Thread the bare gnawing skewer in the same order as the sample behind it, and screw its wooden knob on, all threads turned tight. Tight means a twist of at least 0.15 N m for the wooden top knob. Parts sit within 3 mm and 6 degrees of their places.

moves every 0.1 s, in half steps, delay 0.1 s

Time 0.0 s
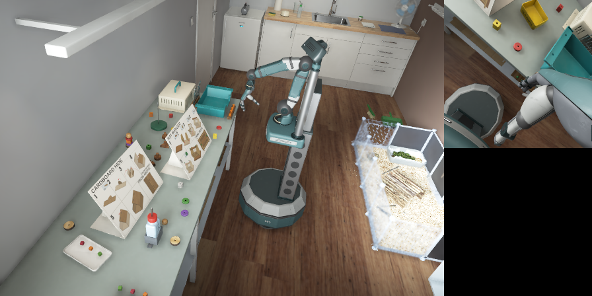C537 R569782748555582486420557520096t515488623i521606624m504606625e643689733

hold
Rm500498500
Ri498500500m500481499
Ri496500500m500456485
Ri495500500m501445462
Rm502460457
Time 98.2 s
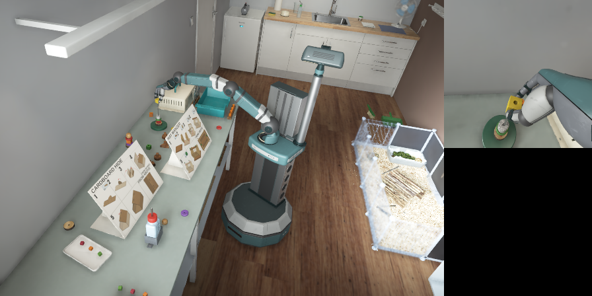C537 R406772732472592473431500572012t515527624i516564625m507544563e527725699

R500516500
R500520500
R500530500
R500538500
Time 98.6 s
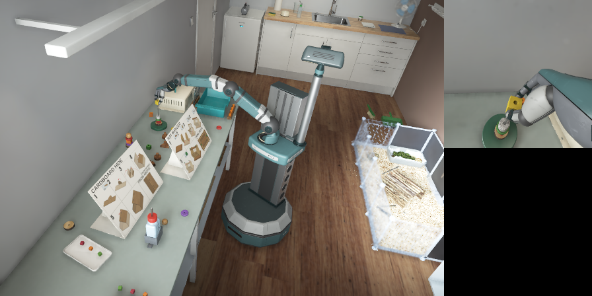C537 R406776732472592473431500572012t515527624i516564625m507544563e526725699

R500550500
R500558500
R500560500
R500556500
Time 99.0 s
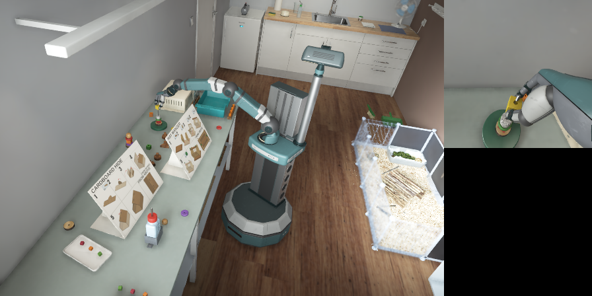C537 R405788732472592473431500572012t515527624i516564625m507544563e525727699

R500542500
R500528500
R502518501
R502512501t501510498i501491498m500501499
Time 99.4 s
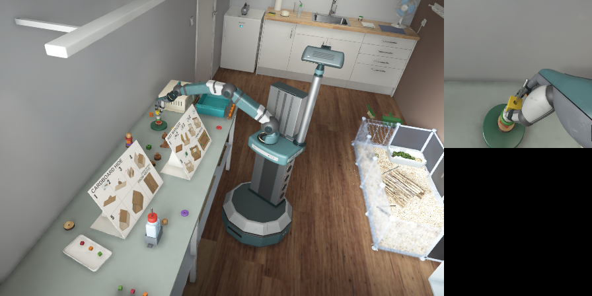C537 R405796732472592473431500572012t515527624i516564625m507544563e524729699

Rt500503499i500497499m500501500
Rt500499500i500501500m500499500
Rt500497500i500503500m500499501
Rt500495500i500505500
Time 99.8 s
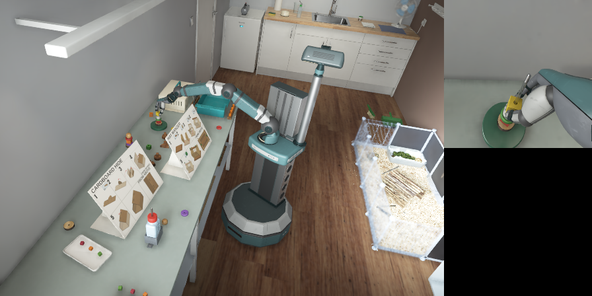C537 R406797732472592473431500572014t515525624i515566626m507544563e524729700

Rt500494500i500507500m500499505
Rt500497500i500505500m499500506
Ri500502500m499500506
Rt500501500m500500506
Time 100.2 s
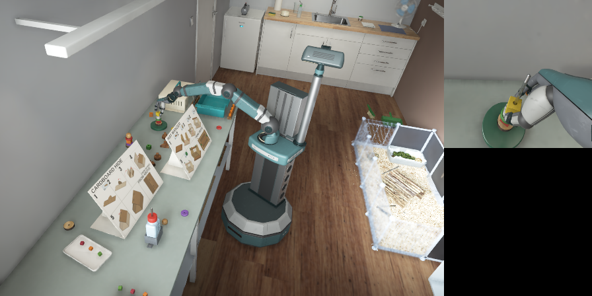C537 R406797732472592473431500572022t515521624i515572626m506544569e524729700

Rm500500502
Rm500500502
Rm500500502
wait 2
R508488506
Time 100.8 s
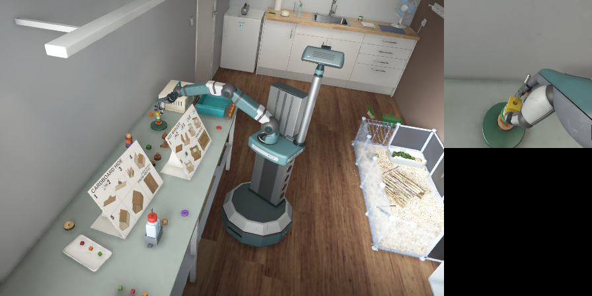C537 R406797732472592473431500572021t515522624i515572626m506543574e524729700

R517472515500502500500
R533454529500506500500
R546440536500508500500t500494500i500506500
R552430514501504498500t500486500i500514500
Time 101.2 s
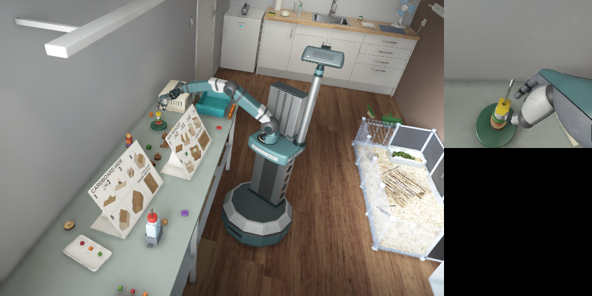C537 R412788737470592474434500575022t515521624i515573626m506543574e530722700

R552428476502496497500
R542436446508484493500
R531444428511474488500
R516456427512470487500
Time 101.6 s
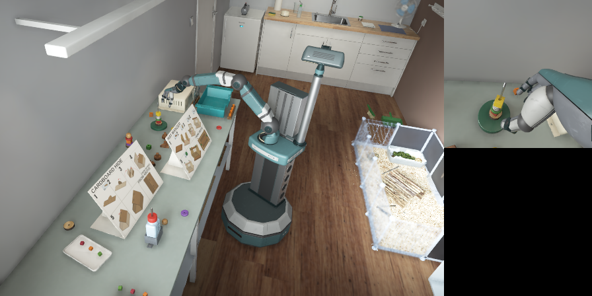C537 R422774728477594476426499567041t515508624i515586626m506543574e539710695

R508464432514470488500
R502468440515468489500
R499472444515468489500
R496474448515468489500
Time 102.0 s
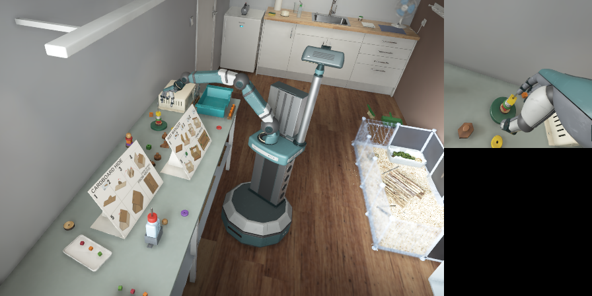C537 R423767715490598484412499548042t515508624i515586626m506543574e540707690

R496476448516468492500
R494478451516468495500
R493478452516468495500
R494482454516468495500
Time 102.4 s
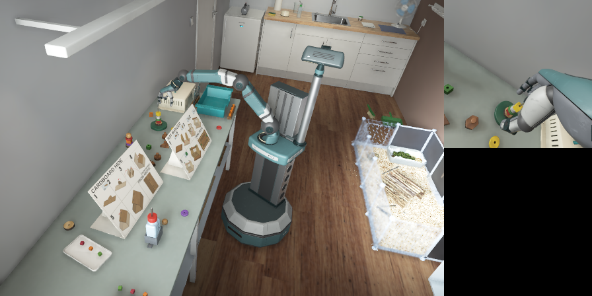C537 R422762705498600496403499525042t515508624i515586626m506543574e539708687

R496484455518468496500
R495482456517468497500
R493482455517470497500
R492484457517470500500
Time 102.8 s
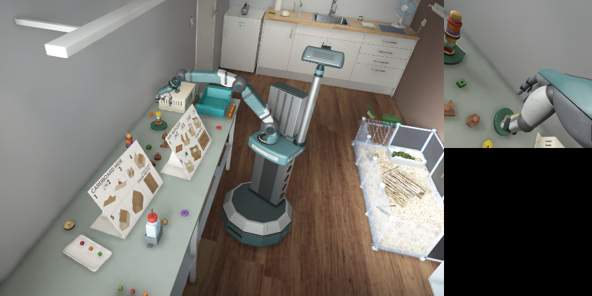C537 R421758696500600509400500501042t515508624i515586626m506543574e538708683

R495484456519468501500
R495482456518468503500
R494484454518470503500
R494484454519470504500
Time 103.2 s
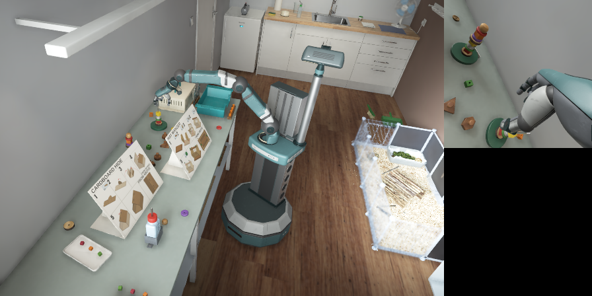C537 R420754688495597522403500478042t515508624i515586626m506543574e538708680

R493484452518470506500
R494484451517470507500
R494482448518470509500
R493482445518470509500
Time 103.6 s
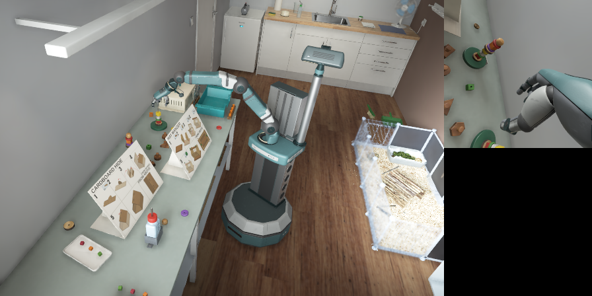C537 R418751678483593534410500456042t515508624i515586626m506543574e539707676

R493482442519470511500
R492482440518470513500
R491478434518472513500
R488474425517472515500
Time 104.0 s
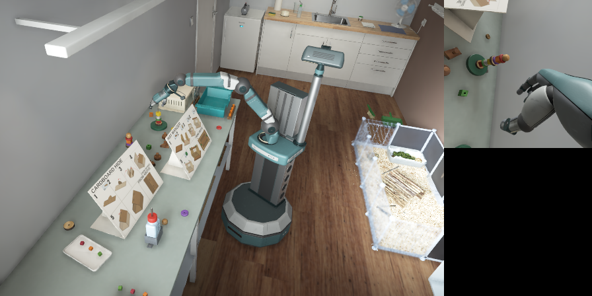C537 R415746665467585540423500437042t515508624i515586626m506543574e541706671

R486474418517472515500
R487470413513474512500
R487470416507478510500
R489476435504486505500
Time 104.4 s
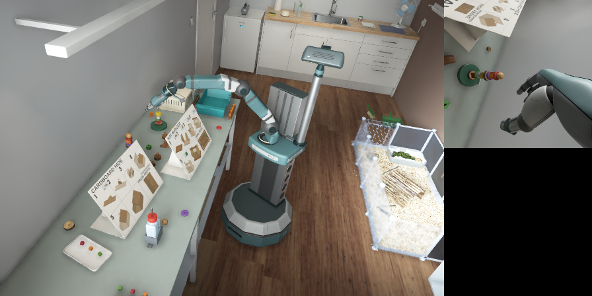C537 R411739647451577540436500423042t515508624i515586626m506543574e540707666

R492484457500492503500
R495492476
R500496490500498500500
hold
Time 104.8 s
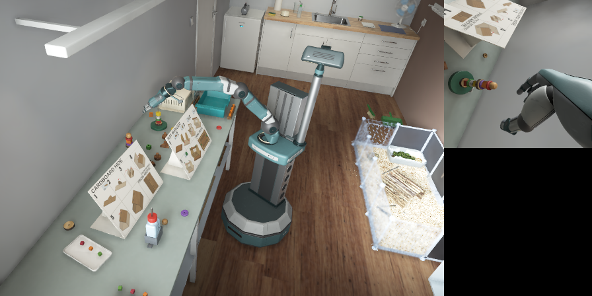C537 R410737641449577539439500420042t515508624i515586626m506543574e537709664

hold
hold
B500500507
B500500519
R501500498 B500500533
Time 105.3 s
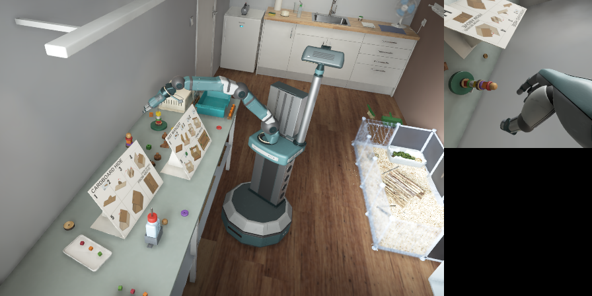C537 R411737638448577538440500420042t515508624i515586626m506543574e538709662

B500500545
R501500498 B500500555
B500500564
R501500498 B500500570
